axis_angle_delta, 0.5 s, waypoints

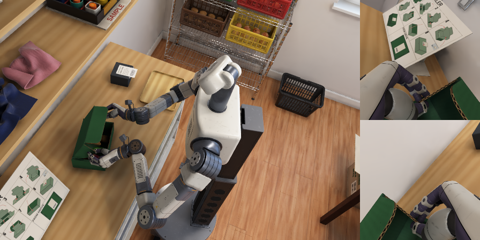R 560 -141 998, 83 40 -38, 37 -92 -16, 1, tips 15 36 124, 24 53 126, 7 53 125, -10 43 56, -22 41 51. L 555 83 997, 87 -37 -34, -34 -93 14, 1, tips 15 -38 124, 24 -53 126, 7 -54 125, -10 -43 56, -22 -42 51. Base. Camera 275 860 2366, -7 -61 -79, -98 -9 15

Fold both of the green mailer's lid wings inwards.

right position: -1.6 0.5 -4.6; rotation: 0.20 -0.75 0.63 5.1; gripper: 0.0; thumb: 0.1 1.4 -0.5; index: -0.2 -0.9 -0.4; middle: -0.2 -0.8 -0.4; ring: 0.0 0.0 0.0; little: 0.1 0.0 0.1
left position: -1.6 -0.3 -4.4; rotation: -0.35 -0.35 -0.87 3.3; gripper: 0.0; thumb: 0.2 -1.3 -0.5; index: -0.2 0.9 -0.3; middle: -0.1 0.6 -0.3; ring: 0.0 0.1 0.0; little: 0.0 0.0 0.0
base: 0.0 0.0 0.0
